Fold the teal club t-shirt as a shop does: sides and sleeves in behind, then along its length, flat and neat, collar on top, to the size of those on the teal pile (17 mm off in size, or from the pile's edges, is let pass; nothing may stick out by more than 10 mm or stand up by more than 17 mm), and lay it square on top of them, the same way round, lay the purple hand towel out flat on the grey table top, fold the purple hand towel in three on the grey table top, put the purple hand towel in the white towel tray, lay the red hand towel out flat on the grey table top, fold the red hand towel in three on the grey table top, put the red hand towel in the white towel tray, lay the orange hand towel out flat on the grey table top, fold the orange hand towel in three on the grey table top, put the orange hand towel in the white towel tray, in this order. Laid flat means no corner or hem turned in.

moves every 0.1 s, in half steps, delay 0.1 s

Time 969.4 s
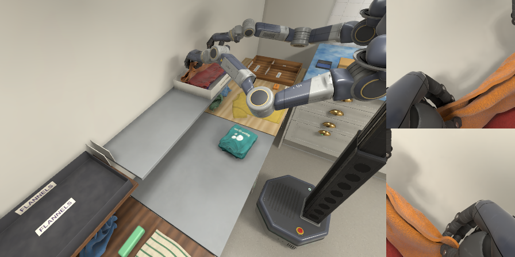C544 R521619534458590515415456528004t517540623i522559625m504559625r487554622l472556609e642604523 L494620495470590533560544433007t517462623i521440625m504440625r487445621l472443610e553604388

R528528482496500488500m500496499 L524524484490500492500
R528526482496500488500 L524524484490500492500i500510497r500501500l500501500
R526526482496500488500t501514495i499490497m501495499 L524524484490500490500
R524524482496500486500l500499500 L524522484490500490500m501505499
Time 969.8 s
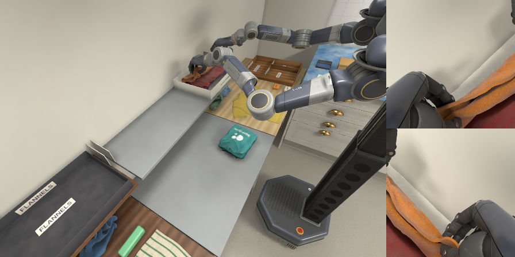C544 R527626530466593512411464530004t516539623i521559625m504558625r487554622l472556609e645606523 L499626492476593526562535430007t517462623i521441625m504441625r487445622l472444610e554606387

R524524484494500486500r500499500 L522522486490500492500
R524522484494500486500t501515494i499489496 L520522486490500492500
R522522486496500486500m500495498r500498500e500494502 L520522488490500490500t500484494i499510497m500505498r500501500
R520520488496500488500 L518520488490500490500
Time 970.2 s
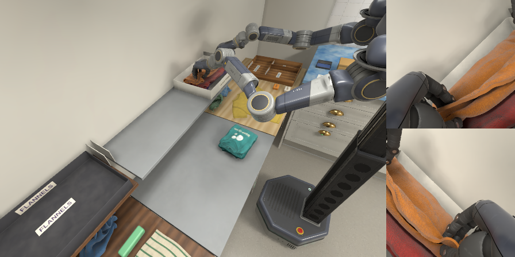C544 R532631527476597508408475531004t517539623i521558625m504557625r487553622l472555609e645606523 L503631489483597519564526428006t517463624i522441625m505442625r487446622l472444610e554606387

R514512492 L512512492l501501500
L506502496t500483494r500501500
Rl500499500
hold
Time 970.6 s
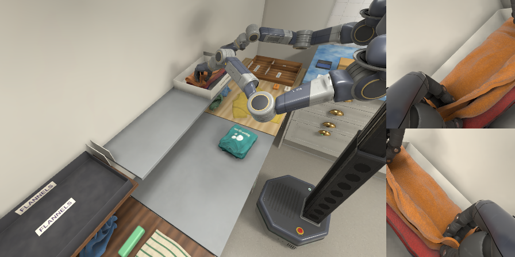C544 R534634526480598507407479531004t516539623i521558625m504557625r487552622l472554609e646607523 L505634488486598516565521427006t517463624i521442625m504442625r487447622l473445610e554606387

Lm500505498r500501500
R502498498500500498500 L502498498498500500500i499510496
R504500498500500496500 L504500496496500498500
R504502498498500492500 L506502496494500496500e496486508
R506504498496500492500 L504502496494500494500
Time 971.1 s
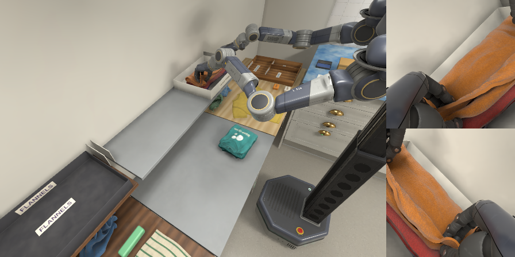C544 R534634525483598506407482531004t516539623i521558625m504557625r487552622l472554609e644606523 L506634487488598513565518426006t517463624i521442625m504442625r487447622l473445610e554605387

R506504496498500492500 L504502496494500494500
hold
R504500498500500498500t501516494
hold
